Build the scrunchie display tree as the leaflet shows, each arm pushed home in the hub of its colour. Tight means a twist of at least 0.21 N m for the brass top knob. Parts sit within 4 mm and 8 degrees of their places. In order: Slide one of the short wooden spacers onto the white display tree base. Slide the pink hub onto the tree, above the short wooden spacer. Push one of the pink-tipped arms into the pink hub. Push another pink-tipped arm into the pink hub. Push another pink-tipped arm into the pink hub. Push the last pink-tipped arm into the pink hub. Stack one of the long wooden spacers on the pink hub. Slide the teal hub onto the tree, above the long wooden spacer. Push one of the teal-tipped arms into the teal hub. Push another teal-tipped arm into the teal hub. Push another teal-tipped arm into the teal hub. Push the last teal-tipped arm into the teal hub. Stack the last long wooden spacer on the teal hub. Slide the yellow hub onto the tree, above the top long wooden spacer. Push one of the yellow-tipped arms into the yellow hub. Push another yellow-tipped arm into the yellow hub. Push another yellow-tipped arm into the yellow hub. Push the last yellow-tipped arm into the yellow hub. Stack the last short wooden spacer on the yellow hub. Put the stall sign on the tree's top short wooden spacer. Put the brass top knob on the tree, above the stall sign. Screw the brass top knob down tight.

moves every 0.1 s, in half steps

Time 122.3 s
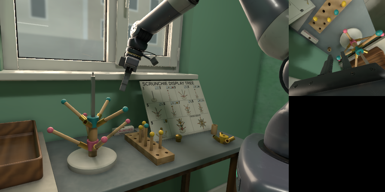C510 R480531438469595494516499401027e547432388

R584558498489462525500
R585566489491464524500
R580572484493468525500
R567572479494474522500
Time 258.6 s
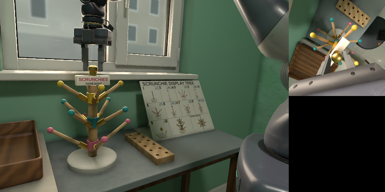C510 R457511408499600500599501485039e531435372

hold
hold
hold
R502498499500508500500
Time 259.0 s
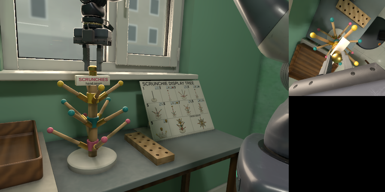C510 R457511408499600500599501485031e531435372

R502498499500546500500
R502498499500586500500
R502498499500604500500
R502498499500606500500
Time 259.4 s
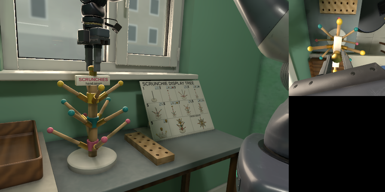C510 R457511408499600500572500430031e531435372

R502498499500606500500
R502498499500608500500
R502498499500606500500
R502498499501608502500
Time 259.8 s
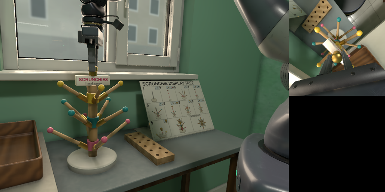C510 R457511408499600500500500400031e531435372

R503498501501608502500
R503498501500610500500
R503498501500610500500
R503498501500608500500
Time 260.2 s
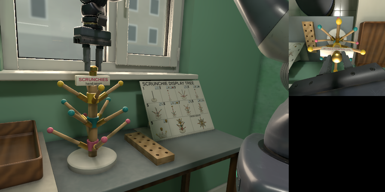C510 R457511408499600500428499431031e532435372

R503498501500608500500
R503498501500602500500
R503498501500566500500
hold
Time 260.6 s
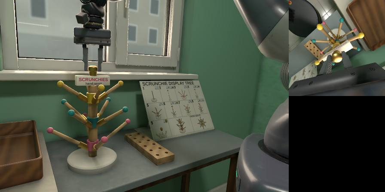C510 R457511408499600500402499479031e531435372

hold
R504498500501504502500
hold
hold
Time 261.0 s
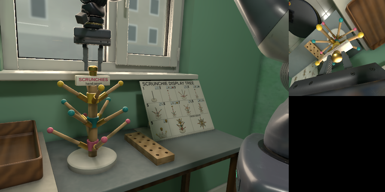C510 R457511408499600500402499482031e532434372

R503498501500502500514
hold
hold
hold
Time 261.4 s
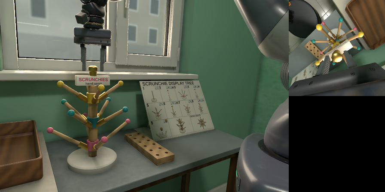C510 R457511409499600500402499482045e532435372

R504496498
R504480498
R502458499
R502432499
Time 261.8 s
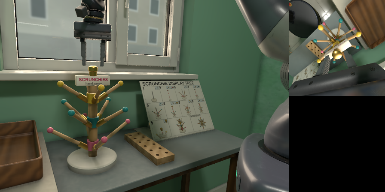C510 R457505408499600500402499482045e532434372

R502418499
R502428499
R503452501
R503476501
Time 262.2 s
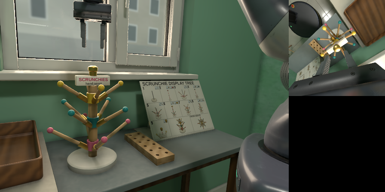C510 R457492408499600500402499482045e533433371

hold
hold
hold
hold
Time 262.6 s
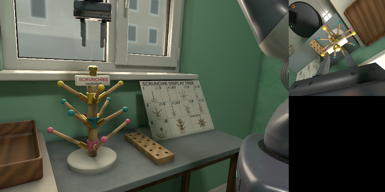C510 R457492408499600500402499482045e533433371

hold
hold
hold
hold
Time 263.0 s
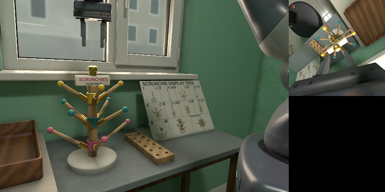C510 R457492408499600500402499482045e533433371

done
